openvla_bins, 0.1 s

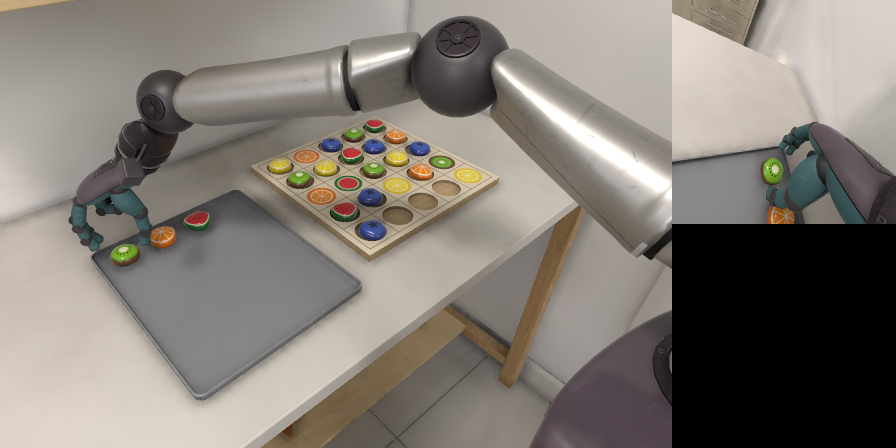R -321 22 708, 0 78 62, -100 2 -3, 56, tips 15 11 125, 24 82 126, 7 82 126, -10 40 66, -21 39 59. Camera 1256, 0 -78 -62

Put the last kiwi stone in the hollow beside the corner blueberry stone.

128 132 132 128 128 128 149 128 128 128 128 128 128 128 128 128 128 128 128 128 128 128
